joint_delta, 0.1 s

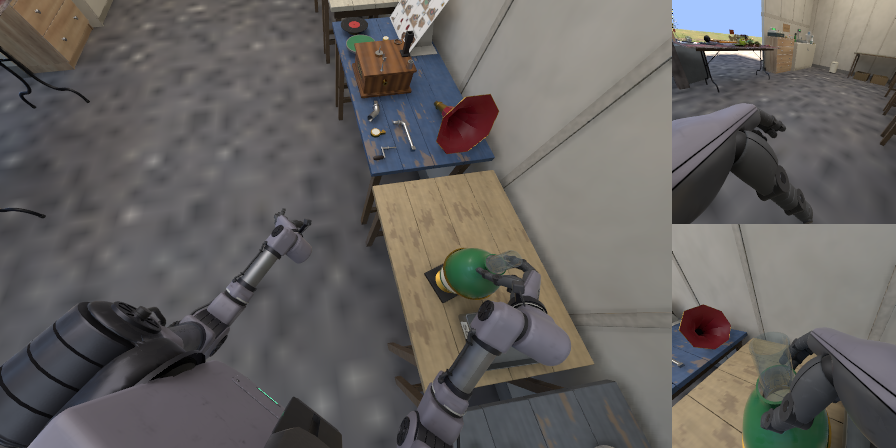R joints 5 5 117 3 -68 57, 551 -270 991, 44 49 -76, 76 -65 2, 69, tips 15 2 124, 24 86 125, 5 86 125, -11 40 61, -27 38 55. L joints -10 11 100 141 66 -56, 441 366 777, 64 10 -77, 12 -99 -3, 96, tips 15 12 123, 26 -105 124, 5 -106 125, -16 -106 122, -40 -102 103. Torso joints 508. Base. Camera 209 31 1597, 33 21 -92, 53 -85 0

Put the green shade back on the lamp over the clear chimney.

R490520517513494511507t500497500i501506500m500506500r500500503l500500503 L499499500499500500500 B500500500
